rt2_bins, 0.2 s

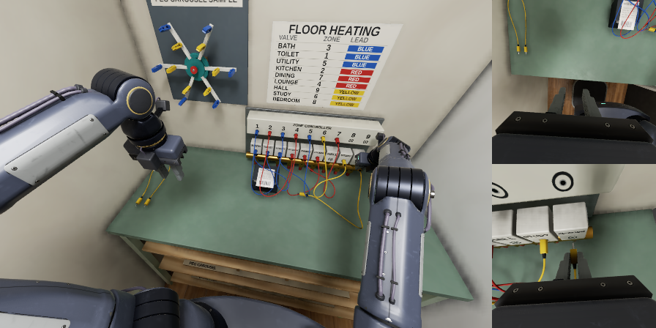R 737 -383 121, 50 0 -87, 0 -100 0, 12. L 346 259 363, 15 0 -99, 0 -100 0, 32. Base. Camera 54 15 709, 72 13 -69, 18 -98 0

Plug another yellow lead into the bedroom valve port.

0 129 128 128 128 128 128 254 128 128 128 128 128 128 180 128 128 128
